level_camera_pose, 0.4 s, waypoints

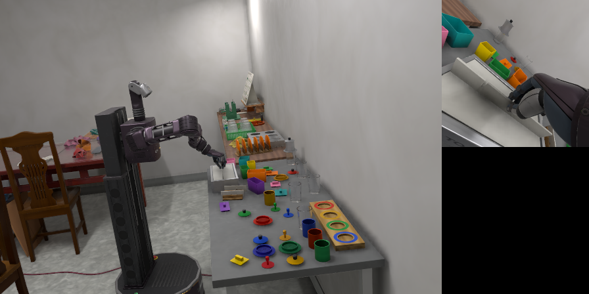R -71 654 2057, 16 99 -4, 99 -16 -1, 0, tips 13 32 104, 22 43 105, 5 44 105, -8 36 47, -18 35 43. Base. Camera 752, -3 25 97, 99 11 0
R482664764516599496599484499000t500500500i500500500m500500500r500500500l500500500 B500500500

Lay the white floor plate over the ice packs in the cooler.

R482672764516599496599484499000t503517493i496492497m499493496r500499500
